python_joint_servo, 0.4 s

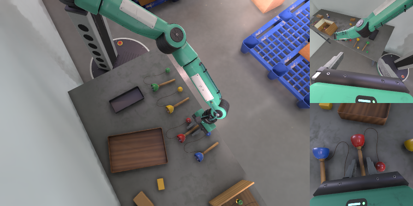R joints 65 -3 96 35 -118 -72 -72, 644 -524 17, -37 -44 -82, -76 64 0, 32. L joints 61 22 -39 112 92 -89 139, 503 -12 455, -9 -73 -68, -89 36 -27, 110. Torso joints 780. Camera 499 -731 1031, -7 28 -96, 96 26 0
right.servo_j([1.133, -0.046, 1.681, 0.611, -2.051, -1.258, -1.252])
right.gripper.move(0.032)
left.servo_j([1.057, 0.391, -0.683, 1.955, 1.605, -1.560, 2.433])
left.gripper.move(0.110)
torso.move(0.780)

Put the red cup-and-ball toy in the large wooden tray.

right.servo_j([1.133, -0.046, 1.680, 0.610, -2.051, -1.258, -1.252])
right.gripper.move(0.000)
